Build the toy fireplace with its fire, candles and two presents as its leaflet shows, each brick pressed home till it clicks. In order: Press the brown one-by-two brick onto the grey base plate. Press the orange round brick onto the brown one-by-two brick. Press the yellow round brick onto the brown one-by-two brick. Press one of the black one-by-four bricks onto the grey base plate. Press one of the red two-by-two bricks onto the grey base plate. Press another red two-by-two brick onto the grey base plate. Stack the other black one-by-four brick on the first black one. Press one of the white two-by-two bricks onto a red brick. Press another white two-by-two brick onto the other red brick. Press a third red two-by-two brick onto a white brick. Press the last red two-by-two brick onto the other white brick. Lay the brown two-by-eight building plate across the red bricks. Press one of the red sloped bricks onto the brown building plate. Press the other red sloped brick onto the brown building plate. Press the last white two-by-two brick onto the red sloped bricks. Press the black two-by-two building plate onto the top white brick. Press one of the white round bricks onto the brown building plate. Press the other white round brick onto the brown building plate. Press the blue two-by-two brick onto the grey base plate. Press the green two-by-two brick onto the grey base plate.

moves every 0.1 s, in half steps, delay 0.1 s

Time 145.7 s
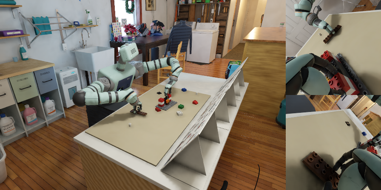C525 R485660528500600501555499584016t514519591i515558592m505537555e406610484 L543647571501600500560500580027t511482605i520442605m505442606e556602661

R499484502
hold
hold
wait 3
R498498503 Lt501492498i500503499
hold
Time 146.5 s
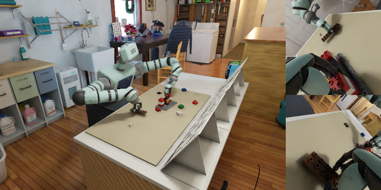C525 R485658528500600501555499584016t514519591i515558592m505537555e405609484 L543647571501600500560500580027t511482605i520442605m505442606e556602661

hold
hold
R499474502 Lt500494499i500502500m500503499
R502450504498502499500 Lt500498500i500501500m500501500
R518440516500514500500 Lt500501500i500499500m500499500
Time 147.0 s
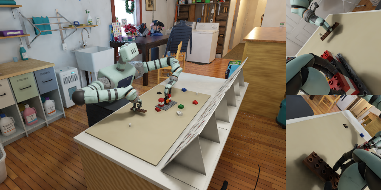C525 R485653528500600500556500583016t514519591i515558592m505537555e405607484 L543647571501600500560500580028t511482604i520442605m505441605e556602661

R537444527503530500500 Lt500501500i500499500m500499500
R549462535502544497500 Lt500502500i500498500m500498500
R555482540502552497500 L500494503t500502500i500497500m500497500
R555488543504556495500i500495498m500501499 L499474502t501505500i500494500m500494500
R557490544504558495500 L502454504t501503500e494478501
